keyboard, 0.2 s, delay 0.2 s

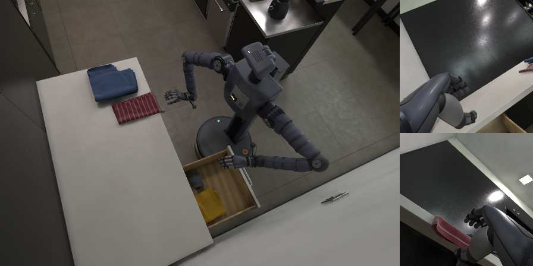R -66 1492 933, -90 17 -40, -15 -99 -7, 60, tips 15 9 125, 21 84 126, 4 84 125, -12 85 122, -28 87 109. L 284 1311 426, -79 61 0, 61 78 11, 45, tips 15 -17 124, 21 -77 125, 4 -77 125, -13 -77 122, -27 -79 109. Base. Camera 2252, 10 90 42, 99 -11 0

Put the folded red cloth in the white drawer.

R> a12 r2 s3 k1 j3 z4 thumb 0 -2 0 index 0 1 0 middle 0 2 0 ring 0 2 0 little 0 1 0
